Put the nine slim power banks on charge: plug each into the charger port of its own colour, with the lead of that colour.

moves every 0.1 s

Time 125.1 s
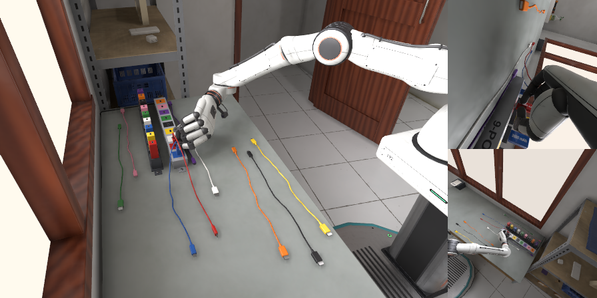C537 R460651457413540470533500406001t524550655i526580658m509564589r485561579l469559572e578569460

hold
hold
R501502499t502514493i503486492
R501501499t501500500i500499500l500500501
R501500499t500499500i500501500l500500501
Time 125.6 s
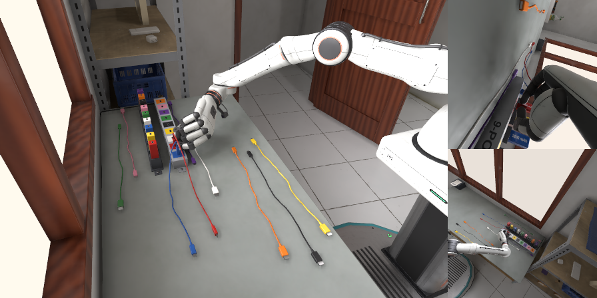C537 R460652457414540470533500406002t524549655i526580658m509564589r485561579l468559573e578569460

R501499499t500498500i499502500l501500500
R501497499t500497500i500503500l501500500
R502496499t500494499i499507499m500498506r500497504l501498503
R501493500499501501500t500497500m500499508r501496505l500499505
R499489500499501503500t500499500m500500508r500500507l501499504
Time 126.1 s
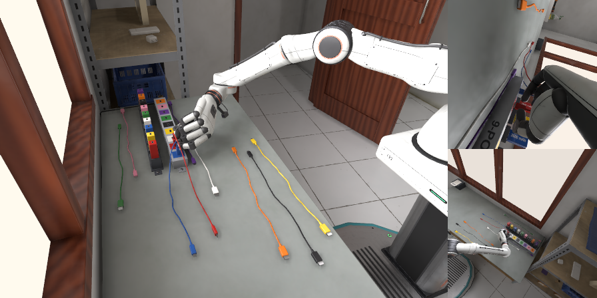C537 R460650457413539470532499405010t524544655i525588657m509563596r486558584l468558577e578568460

R496488499499501504500t500501500m500500508r500499505l502497505
R495491498499502504500i500499500m500499507l502497505
R495495497r500500503l501498504
R496496498m500500503r500500503
R497497498r500500503l500500502
